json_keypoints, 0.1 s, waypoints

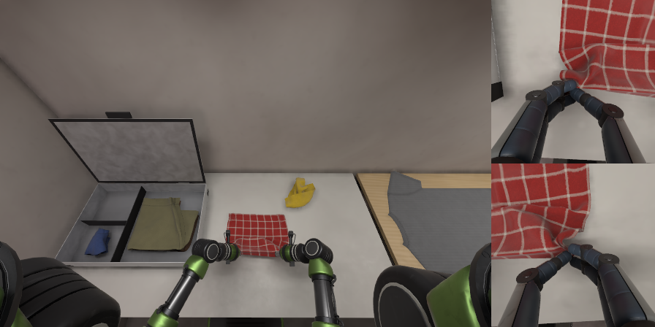R 297 -180 65, 17 0 -99, -2 -100 -1, 0, tips 0 -11 145, 12 1 146, -12 1 146. L 300 69 65, 17 0 -99, -1 -100 -1, 0, tips 0 4 145, 12 -4 147, -12 -1 146. Base. Head 0 52. Camera 106 0 979, 62 0 -79, 0 -100 0
{"right": {"points": [276.5, -180.3, 183.5, 296.8, -170.0, 65.3, 296.5, -190.0, 65.1], "thumb": [0.0, -10.8, 144.7], "index": [11.5, 1.4, 146.2], "middle": [-11.5, 1.1, 145.9]}, "left": {"points": [280.3, 68.1, 183.6, 300.2, 58.6, 65.2, 300.4, 78.6, 65.3], "thumb": [0.0, 4.1, 144.7], "index": [11.5, -3.8, 147.1], "middle": [-11.5, -1.0, 145.5]}, "base": [0.0, 0.0, 0.000], "head": [0.002, 0.906]}

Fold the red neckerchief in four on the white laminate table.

{"right": {"points": [279.8, -181.2, 185.2, 300.1, -171.0, 67.0, 299.8, -191.0, 66.9], "thumb": [0.0, 1.4, 139.4], "index": [11.5, -7.5, 141.8], "middle": [-11.5, -7.3, 142.1]}, "left": {"points": [283.6, 69.1, 185.3, 303.6, 59.7, 67.0, 303.8, 79.7, 67.1], "thumb": [0.0, -9.8, 137.7], "index": [11.5, 8.6, 141.2], "middle": [-11.5, 7.8, 141.2]}, "base": [0.0, -0.4, 0.000]}
